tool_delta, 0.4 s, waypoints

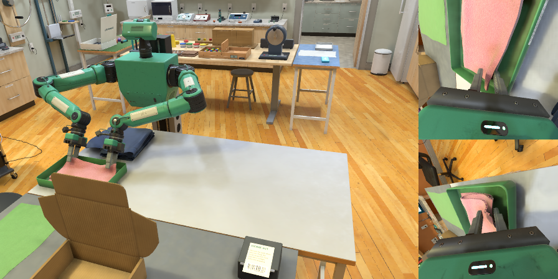R -692 807 1340, -19 79 -58, 25 61 75, 26. L -487 807 1271, -19 79 -58, 25 61 75, 26. Base. Camera 854, -2 47 88, 100 3 0

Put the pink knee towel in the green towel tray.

R500502473490500500500 L500502474491500500500
